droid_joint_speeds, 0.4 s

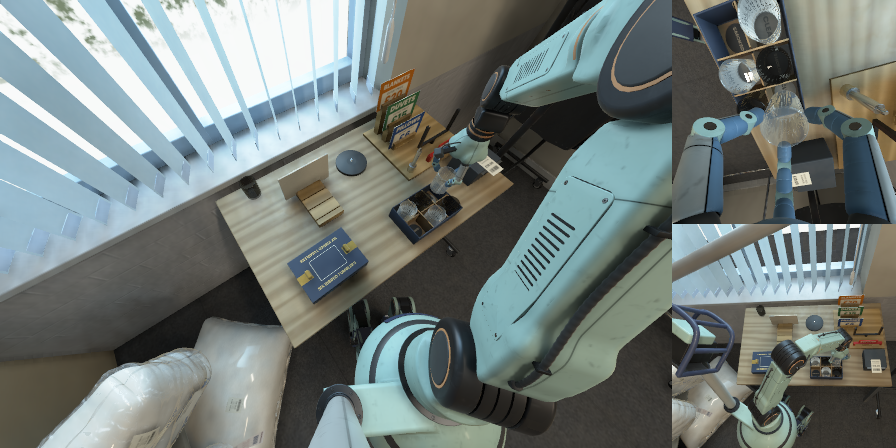R joints 20 19 106 5 47 -8, 418 -155 156, -2 1 -100, 96 -26 -2, 48, tips 0 -33 147, 30 17 147, -25 15 146. Torso joints 226. Base. Camera 35 206 690, 42 -3 -91, -7 -100 0

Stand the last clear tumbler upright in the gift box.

[0.00, 0.16, 0.05, 0.02, -0.21, -0.02, 0.77, 0.000, 0.000, 0.000, 0.000, 0.000, 0.000, 0.000, 0.000, 0.000, 0.000, 0.000, 0.000, 0.000]
